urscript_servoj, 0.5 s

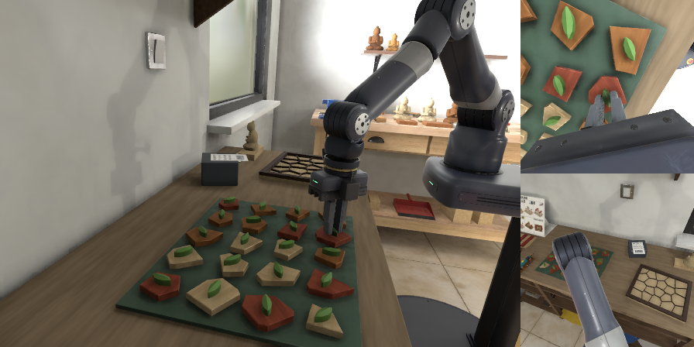R joints -49 61 63 0 56 100, 432 429 36, 0 0 -100, -77 -63 0, 15. Torso joints 535. Base. Camera 430 1073 344, 24 -92 -30, -96 -27 5
servoj([-0.8567, 1.0673, 1.0927, -0.0013, 0.9843, 1.7430])
rq_move(221)
set_torso([0.535])
set_base([0.000, 0.000, 0.0000])

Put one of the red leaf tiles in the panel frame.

servoj([-0.8527, 1.0377, 1.0980, 0.0028, 1.0069, 1.7282])
rq_move(254)
